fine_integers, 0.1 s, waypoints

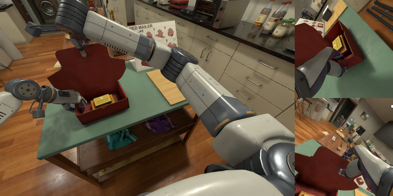R 689 18 1059, 34 2 -94, 94 5 34, 31, tips 15 23 124, 24 70 125, 6 70 126, -10 40 66, -22 39 60. L 589 129 825, 15 6 -99, -17 99 4, 5, tips 15 -39 123, 23 -58 125, 7 -60 125, -10 -43 56, -22 -42 51. Base. Camera 123 -33 1287, 63 -28 -72, -40 -91 0
68877,1769,105875,19835,20884,3657,3138,1505,2347,12438,2383,6992,12531,649,6979,12562,-981,4000,6627,-2168,3937,5977,58860,12897,82525,-2451,29729,725,500,1456,-3899,12323,2296,-5814,12469,660,-5985,12543,-992,-4294,5574,-2190,-4196,5121,0,0,0

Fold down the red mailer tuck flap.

68902,1824,105071,19835,20885,3672,3076,1500,2343,12439,2388,6966,12540,603,6987,12540,-985,3982,6638,-2081,3943,5907,58817,12945,82108,-2465,29775,764,92,1719,-5238,11804,2217,-5307,12300,670,-5477,12371,-1009,-4267,5634,-2182,-4196,5073,0,42,2
